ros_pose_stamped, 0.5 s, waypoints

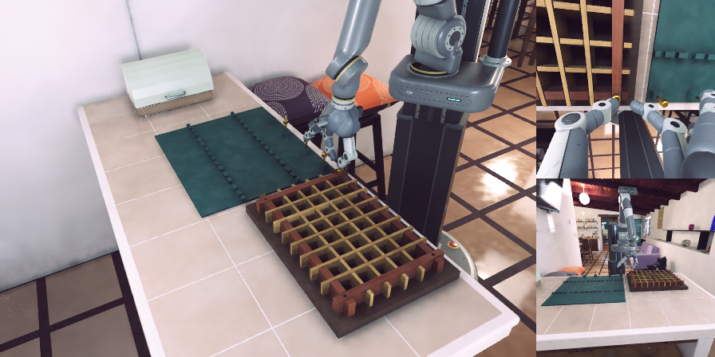R 394 -158 109, -4 -8 -100, -54 -84 9, 17, tips 0 -23 175, 30 120 161, 0 18 176, -30 120 161. Base. Camera 1379 244 794, -68 -45 -58, -51 86 -6
pose: {position: {x: 0.3942, y: -0.1585, z: 0.1087}, orientation: {x: 0.958, y: -0.283, z: -0.010, w: 0.044}}
gripper: {position: 0.0174}
thumb: {thumb_x: 0.0000, thumb_y: -0.0231, thumb_z: 0.1754}
index: {index_x: 0.0303, index_y: 0.1199, index_z: 0.1610}
middle: {middle_x: 0.0000, middle_y: 0.0177, middle_z: 0.1764}
ring: {ring_x: -0.0303, ring_y: 0.1201, ring_z: 0.1610}
base: {forward: 0.0000, left: 0.0000, turn_left: 0.000}

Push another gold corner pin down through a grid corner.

pose: {position: {x: 0.2809, y: -0.3152, z: 0.1114}, orientation: {x: 0.958, y: -0.283, z: -0.010, w: 0.039}}
gripper: {position: 0.0222}
thumb: {thumb_x: 0.0000, thumb_y: -0.0236, thumb_z: 0.1762}
index: {index_x: 0.0303, index_y: 0.1250, index_z: 0.1569}
middle: {middle_x: 0.0000, middle_y: 0.0220, middle_z: 0.1783}
ring: {ring_x: -0.0303, ring_y: 0.1251, ring_z: 0.1569}
